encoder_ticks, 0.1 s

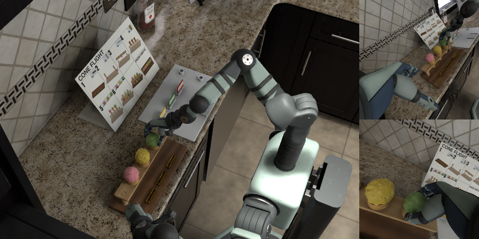R joints 127 18 64 107 55 12 21, 540 -6 142, 10 39 -91, 97 -24 0, 50, tips 13 7 104, 18 70 105, 3 70 106, -11 65 102. L joints 167 81 57 107 84 -37 -64, 382 331 258, -14 -39 -91, -94 33 0, 81, tips 13 10 103, 18 -89 104, 3 -90 105, -11 -90 102. Torso joints 738. Base. Camera 64 819 1506, 25 -56 -79, -90 -43 2
3495,2251,2780,3263,2674,2182,2289,50,13,7,104,18,70,105,3,70,106,-11,65,102,3945,2974,2691,3262,3006,1632,1325,81,13,10,103,18,-89,104,3,-90,105,-11,-90,102,738,0,0,2048

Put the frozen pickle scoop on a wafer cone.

3495,2251,2780,3263,2675,2182,2290,52,13,7,104,18,71,105,3,71,106,-11,66,102,3946,2974,2691,3263,3006,1633,1325,81,13,10,103,18,-89,104,3,-89,105,-11,-90,102,738,0,0,2048
